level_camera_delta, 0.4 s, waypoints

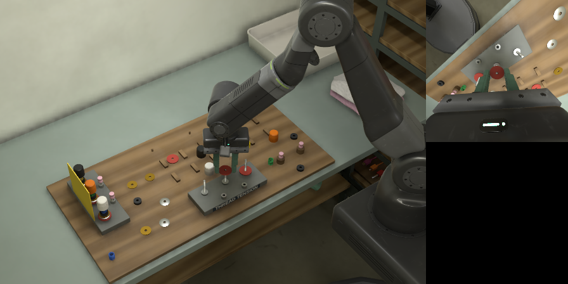R 29 1219 1142, 0 100 0, -100 0 -5, 32. Base. Camera 2091, 0 70 71, 100 0 0

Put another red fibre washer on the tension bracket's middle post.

R500535500500500500496 B500499500
